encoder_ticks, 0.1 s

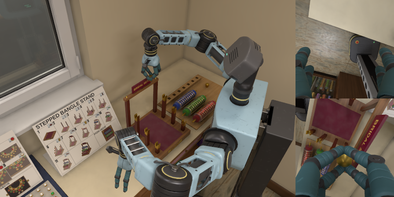R joints 104 40 -85 90 -79 105 -134, 496 -180 377, -1 -1 -100, 100 9 -1, 0, tips 19 -6 130, 19 5 131, -19 6 130, -19 -7 131. L joints -16 121 11 129 -71 66 -48, 368 300 256, 0 0 -100, 0 -100 0, 112, tips 19 66 131, 19 -66 131, -19 -66 131, -19 66 131. Torso joints 811. Base. Camera 50 791 1174, 32 -67 -66, -90 -43 0
3233,2503,1085,3067,1151,3244,527,0,19,-6,130,19,5,131,-19,6,130,-19,-7,131,1861,3420,2173,3514,1245,2804,1504,112,19,66,131,19,-66,131,-19,-66,131,-19,66,131,811,0,0,2048

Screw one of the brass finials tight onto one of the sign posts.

3223,2353,1084,2926,1131,3221,425,0,19,1,127,19,-9,124,-19,-5,125,-19,6,125,1862,3419,2172,3514,1245,2804,1503,112,19,66,131,19,-66,131,-19,-66,131,-19,66,131,811,0,0,2048
